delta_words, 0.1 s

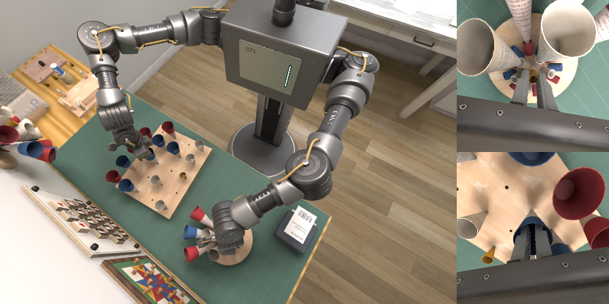R -392 804 348, 0 100 0, -50 0 87, 10. L -63 842 24, -10 100 0, -2 0 100, 14. Base. Camera 925, -6 91 40, 100 7 0

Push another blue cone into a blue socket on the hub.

R away 1 tipaway 0 open 1 L left 1 down 2 away 1 tipaway 0 close 5 B500500500
